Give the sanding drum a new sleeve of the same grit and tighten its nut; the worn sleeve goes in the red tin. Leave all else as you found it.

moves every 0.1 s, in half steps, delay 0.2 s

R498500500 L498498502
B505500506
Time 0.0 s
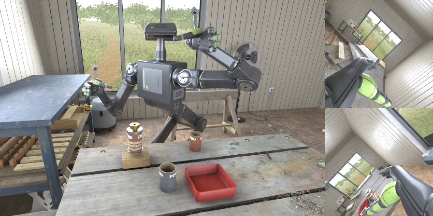C519 R421555478579498439439490421096t515488623i521606624m504606625r487607622l472604602e413616574 L521495401439510421422510562096t515512623i521394624m504394625r487393622l472396602e592536457

B519500519
B534501535
B543502544
B542502543
L500498500 B531501532
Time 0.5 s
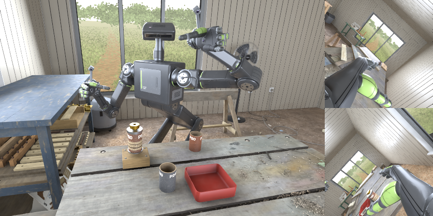C519 R421554465583498444445490417096t515488623i521606624m504606625r487607622l472604602e407616564 L526494396445510417418510556096t515512623i521394624m504394625r487393622l472396602e593536456

R505494510 B513500515
hold
hold
hold
hold
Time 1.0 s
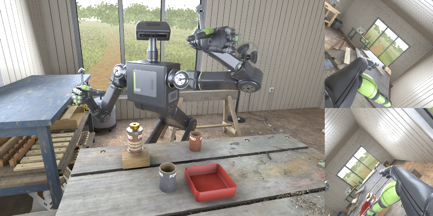C519 R421554451587498451451490413096t515488623i521606624m504606625r487607622l472604602e398616545 L532495390451510413414510549096t515512623i521394624m504394625r487393622l472396602e593537455

hold
hold
hold
hold
hold
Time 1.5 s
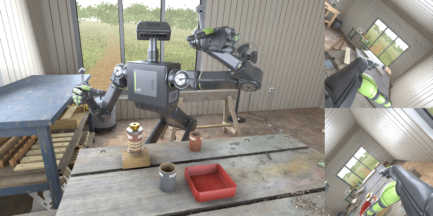C519 R421555451587498451451490413096t515488623i521606624m504606625r487607622l472604602e399616545 L531495389451510413414510549096t515512623i521394624m504394625r487393622l472396602e593536455

Ri501500500r500492501l500499501
Ri502500500m501500500r500462496l502480507
Rm502500500r502437471l505448498
Ri502500500m502500500r502446450l507437471
Rr502473451l505458452
Rr501495473l502486464
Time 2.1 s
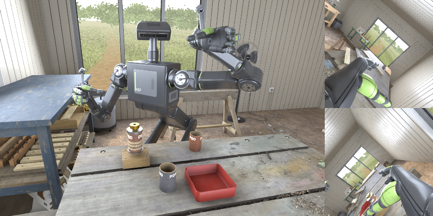C519 R421555451587498451451490413096t515488623i523605624m505606625r487567616l474580609e399616545 L531495389451510413414510549096t515512623i521394624m504394625r487393622l472396602e593536455

Rl500500482
Rr500501497l500501495
Rr500500498l500501497
Rr500500499 Li501500500r500508501l500501501
Rl501500499 Li502500500m501500500r500538496l502520507
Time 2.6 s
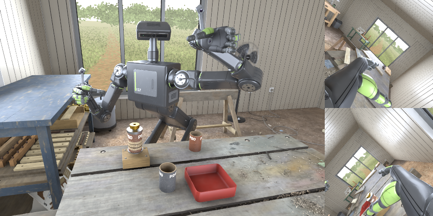C519 R421555451587498451451490413096t515488623i524605624m506606625r490540567l478538561e399616545 L531495389451510413414510549096t515512623i521394624m504394625r487393622l472396602e593536455

Lm502500500r502563471l505552498
Li502500500r502554450l507563471
Lr502527451l505542452
Lr501505473l502514464
Ll500500482
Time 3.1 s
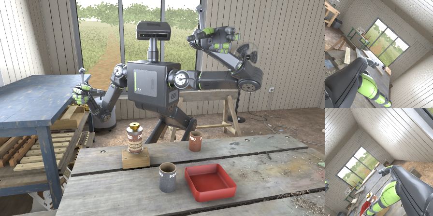C519 R421555451587498451451490413096t515488623i524605624m506606625r490540566l479539560e399616545 L531495389451510413414510549096t515512623i523395624m506394625r489455595l477448600e593536455

Lr501500498l500499495
R502500500502500502500t500511501i500485501m500488500 Lt500489501i500515501m500512500r500500498l501499496
R508500497505502507500 Lt500488501
R516500496511504513500t500513501i500487500m500488500 Lt500487501i500513500m500512500
R523500494516506520500t500512500i500490500m500488500 Lt500488500i500510500m500512500
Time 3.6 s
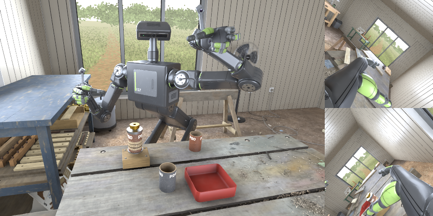C519 R421555451587499451451490413096t515490624i524602625m506604625r490540566l479539560e398616545 L531495389451510413414510549096t515510624i524398625m506396625r490460567l478461561e593536455

R527502490522506526500t500513500i500488500m500488500 Lt500487500i500512500m500512500
R531502489525508530500t500512500i500488500m500488500 Lt500488500i500511500m500512500
R533504489527510535500t500511500i500488500m500488500 Lt500496500i500505500m500505500
R535502489529510537500t500510500i500495500m500488500e469442419 Lt500497500i500502500m500505500
R537502487531510537500t500508500i500495500m500495500e477432405 Lt500497500i500501500m500504500
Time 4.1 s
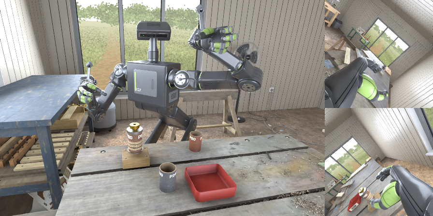C519 R427556449583521449449494414059t515509624i524581626m506585625r490540566l479539560e391610536 L531495389451510413414510549058t515491624i524419626m506415625r490460566l479461560e593536455

R537504487531510537500t500503500m500496500e485424402
R537506487531510537500t500503500e484412410 Lt500497500i500503500
R537506487531508537500t500505499i499496499m500495499r500500499l500500499e481396420 Lt501490499i499506499m500505499r500499498l500500498
R533508489527508535500t500501500i500499500m500499500l500501500e486396432 Lt500499500i500499500m501500500r500499500l500500501
R527510490523508528500i500501500e497410443 Li500498500l500500501
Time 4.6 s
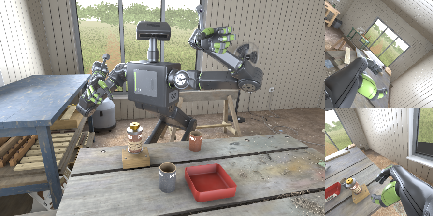C519 R438559445562563454441499419036t515521625i524571626m506572625r490540566l479539560e385591513 L531495389452510413414510549046t515485624i524423626m506423625r490460566l479461560e593536455

R523510492518506522500e502430458 Lr500500501l500500501
R516508496512504517500e505448470 Li500499500m500499500
R508506499509502511500l500499500e501470484
hold
hold
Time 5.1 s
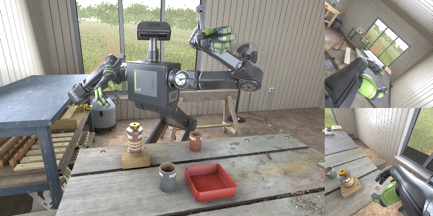C519 R444563443541584465436500423034t515522624i524571625m506571625r490540566l479540560e384570500 L531495389452510413414510549045t515483624i524423625m507423625r490460566l479461560e593536455

Rr500500501
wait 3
R498498502 L498496504
hold
hold
L498496502
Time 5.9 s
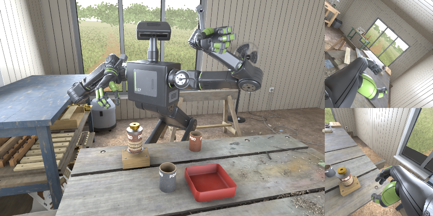C519 R445564443540586467436500423034t515522624i524572625m506571625r490540566l478539560e384568499 L531495389451510413414510549045t515483624i524423625m507423625r490460566l479461560e593536455

hold
hold
L498500500
L500504500502500500500
L502510496504500500500
L503514494508500501500
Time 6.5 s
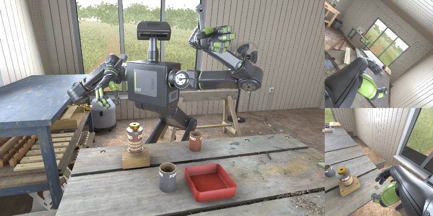C519 R445563443540586467436500423034t515522624i524572625m506571625r490540566l478539560e384568499 L531495389451510413414510549045t515483624i524423625m507423625r490460566l479461560e593535455

L503520490510502501500
L503526488512502501500
L503532486514502503500
L501538486516504503500
L497542486518506502500
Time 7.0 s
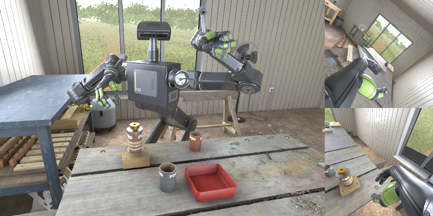C519 R445563443540586467436500423034t515522624i524572625m506571625r490540566l478539560e384568499 L532500387450517415414505551045t515483624i524423625m507423625r490460566l479461560e593539454

L491546485520506502500
Re500498498 L483552484522508502500e491526487
L477554486524512502500e488534479
L465558487526518500500e481538472
L453560488526520500500e479530472
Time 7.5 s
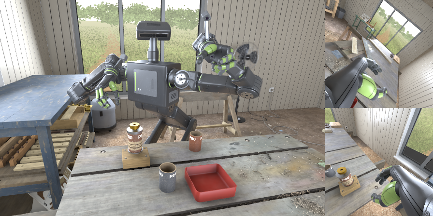C519 R445563443540586467436500423034t515522624i524572625m506571625r490540566l478539560e384568499 L531513383446529421417494555045t515483624i524423625m507423625r490460566l479461560e593544453

L446558493526520500500e477526472
L434556496526522500500e471522467
L424554501526526500500e465518465
L413552506526528498500e461512462
L406546513524530496500e456508460
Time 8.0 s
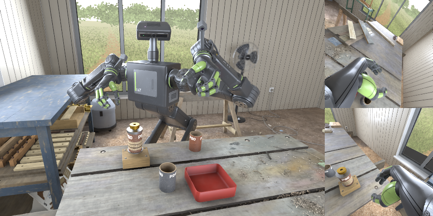C519 R445563443540586467436500423034t515522624i524572625m506571625r490540566l478539560e384568499 L519530380433545441428479566045t515483624i524423625m507423625r490460566l479461560e586552445

L402538521523532494500e454502460
L399534529521534492500e451490461
L398528537519534490500e451480463
L402524543515534485500e449472465
Re498500500 L407520548514534481500e445466467
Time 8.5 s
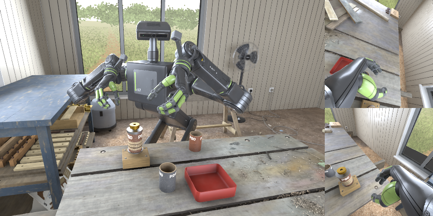C519 R445564443540586467436500423034t515522624i524572625m506571625r490540566l478539560e384568499 L496542384423557471445466576045t515483624i524423625m507423625r490460566l479461560e573554434

Re500498498 L415516550512532479500e444458471
L425512551508530477500e448450477
L435508550504528474500e448444481
L447508547503524472500e449438487
L458508542501520470500e450432493
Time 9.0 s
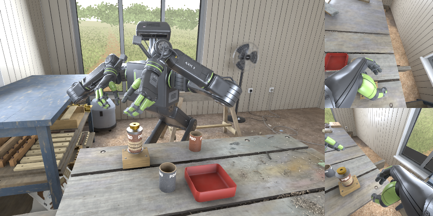C519 R444564443540586467436500423034t515522624i524572625m506571625r490540566l478539560e384568499 L469549398432573505466462586045t515483624i524423625m507423625r490460566l479461560e558543425

L469506535499516470500e456426502
L479500528499512470500e461424508
L490498523497508470500e465428513
L499496516495504469500e468430517
L505492511493500471500e472430523
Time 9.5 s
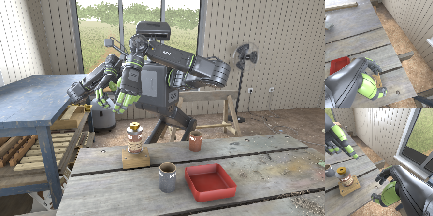C519 R444564443540586467436500423034t515522624i524572625m506571625r490540566l478539560e384568499 L459552409456588516472470591045t515483624i524423625m507423625r490460566l479461560e546524424

L512488503492498473500e475434528
L516484499492496475500e481438530
L520480498492494479500e483442531
L522478496494492481500e487448533
L525478492494490483500e489452533
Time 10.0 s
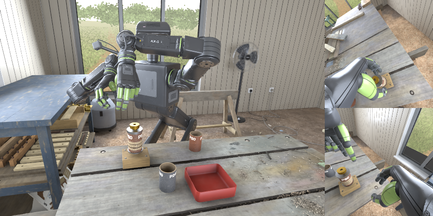C519 R444564443540586467436500423034t515522624i524572625m506571625r490540566l478539560e384568499 L462550410480597511465483592045t515483624i524423625m507423625r490460566l479461560e538506431

L525478492493490485500e489458531
L523476494493492487500e491464529
L520478496493492489500e494470526
L518480496495492491500e494474524
L516482498497494494500e496480520
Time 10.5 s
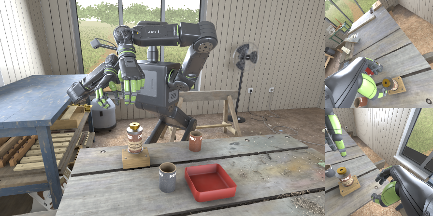C519 R444564443540585467436500423034t515522624i524572625m506571625r490540566l478539560e384568499 L469545408494600504456494590045t515483624i524423625m507423625r490460566l479461560e536494439

L512486499497496494500e497486514
L508490499496496496500e497490508
L504494500e500494504
hold
hold
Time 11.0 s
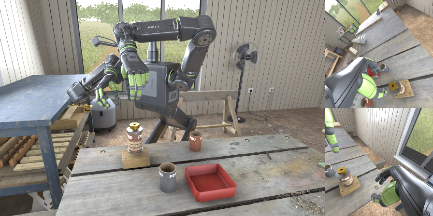C519 R444563443540585467436500423034t515522624i524572625m506571625r490540566l478539560e384568499 L473541406500600500451500587045t515483624i524423625m507423625r490460566l479461560e535489444

hold
L502512504
L503528506
L505546507
L505558507
L503566506
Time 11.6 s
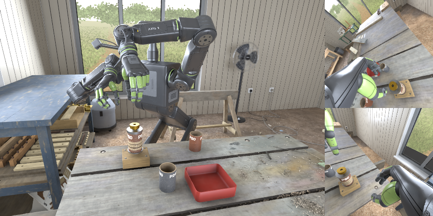C519 R444564443540585467436500423034t515522624i524572625m506571625r490540566l478539560e384568499 L474543407500600500451500587045t515483624i524423625m507423625r490460566l479461560e535490443

L501568506
L502564504
L502556504e498532474
L500546504502500502500
L500538502
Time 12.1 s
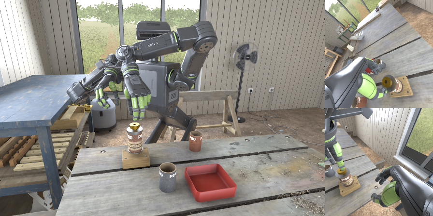C519 R444564443540586467436500423034t515522624i524572625m506571625r490540566l478539560e384568499 L475562407500600500451500587045t515483624i524423625m507423625r490460566l479461560e535495438

L500528502
L500518504
L500508502
hold
hold
